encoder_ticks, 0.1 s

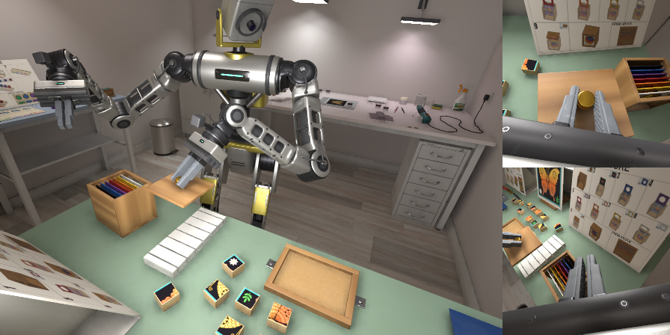R joints 22 46 16 114 -100 88 -19, 471 -311 280, 63 53 -57, 65 -76 0, 5. L joints 37 18 -47 120 -157 82 26, 466 -12 173, 62 -45 -64, -58 -81 0, 23. Torso joints 399. Base. Camera 943 281 501, -86 -21 -47, -26 97 5
2294,2573,2227,3342,907,3046,1829,5,2464,2249,1517,3416,264,2976,2345,23,399,0,0,2048

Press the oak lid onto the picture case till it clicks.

2293,2572,2227,3342,908,3046,1828,7,2483,2172,1466,3376,213,2992,2371,0,399,0,0,2048
